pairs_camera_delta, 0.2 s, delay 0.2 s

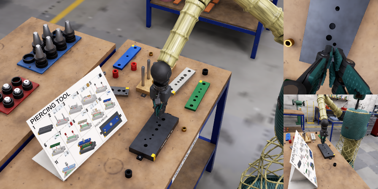R 82 73 1817, 1 72 69, -88 -32 35, 7. Base. Camera 1387, 0 -73 -68

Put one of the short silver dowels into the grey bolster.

position x=+0 y=+12 z=+8 rotation rx=-0.2 ry=-0.2 rz=+0.2 grip=-6 | base forward=+0 left=+0 turn_left=+0.0
